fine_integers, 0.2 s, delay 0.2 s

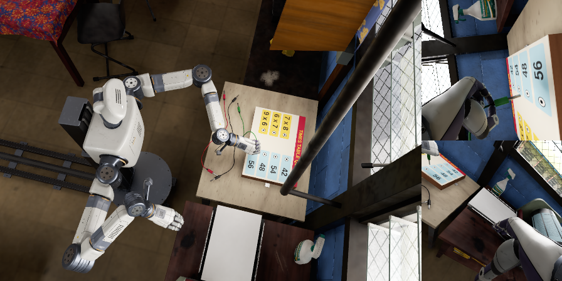R 349 -350 292, 0 0 -100, 100 -10 0, 96, tips 15 -12 123, 21 106 124, 4 106 125, -13 107 122, -28 104 102. L 718 96 161, 65 55 -53, -71 68 -16, 0, tips 17 -36 106, 19 -53 107, 7 -44 65, -10 -41 58, -22 -41 52. Base. Camera 525 -576 1682, -3 40 -92, 99 14 3
34892,-34953,29205,23253,21101,16,9600,1493,-1205,12306,2111,10566,12424,395,10633,12532,-1255,10669,12162,-2815,10436,10222,71772,9552,16083,-9271,19300,3034,0,1747,-3617,10553,1901,-5277,10742,671,-4402,6519,-996,-4097,5808,-2170,-4089,5242,0,0,0

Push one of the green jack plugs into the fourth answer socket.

34914,-34971,29198,23259,21094,2,9600,1492,-1200,12307,2112,10562,12425,393,10631,12533,-1256,10666,12164,-2815,10434,10224,72356,10396,12847,-6466,19253,3725,0,1761,-3895,10431,1912,-4959,10580,663,-4402,6593,-1003,-4110,5787,-2122,-4066,5269,-22,2,0
